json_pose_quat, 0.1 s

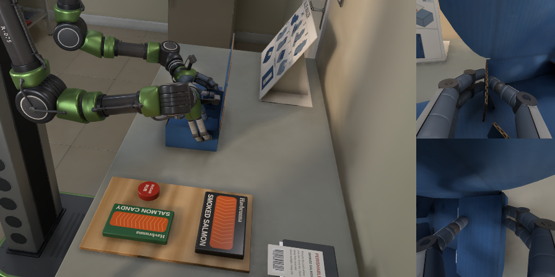R 551 -72 71, 34 37 -87, 17 -93 -33, 57, tips 0 -38 145, 12 37 147, -12 37 146. L 552 155 59, 91 -30 -27, -31 -95 1, 0, tips 0 8 144, 12 -6 147, -12 -6 146. Base. Camera 642 -1069 757, -6 81 -59, 99 13 7
{"right": {"position": [0.551, -0.072, 0.071], "rotation": [0.180, -0.965, -0.053, -0.184], "gripper": 0.057, "thumb": [0.000, -0.038, 0.145], "index": [0.012, 0.037, 0.147], "middle": [-0.012, 0.037, 0.146]}, "left": {"position": [0.552, 0.155, 0.059], "rotation": [0.097, 0.788, -0.124, 0.595], "gripper": 0.000, "thumb": [0.000, 0.008, 0.144], "index": [0.012, -0.006, 0.147], "middle": [-0.012, -0.006, 0.146]}, "base": [0.000, 0.000, 0.000]}

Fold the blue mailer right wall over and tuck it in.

{"right": {"position": [0.550, -0.074, 0.054], "rotation": [0.139, -0.971, -0.049, -0.187], "gripper": 0.051, "thumb": [0.000, -0.033, 0.145], "index": [0.012, 0.032, 0.147], "middle": [-0.012, 0.033, 0.146]}, "left": {"position": [0.551, 0.153, 0.053], "rotation": [0.093, 0.780, -0.126, 0.606], "thumb": [0.000, -0.018, 0.129], "index": [0.012, 0.017, 0.133], "middle": [-0.012, 0.015, 0.135]}}
